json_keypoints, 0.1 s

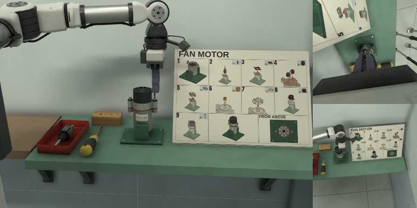R 697 -366 167, 0 1 -100, -100 1 0, 8. Camera -285 -422 472, 94 5 -34, 6 -100 0
{"arm": {"points": [697.5, -367.0, 286.8, 711.1, -366.5, 166.8, 683.1, -366.2, 166.9]}}

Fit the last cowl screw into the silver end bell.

{"arm": {"points": [697.6, -367.1, 270.5, 710.2, -366.4, 150.5, 683.8, -366.1, 150.6]}}
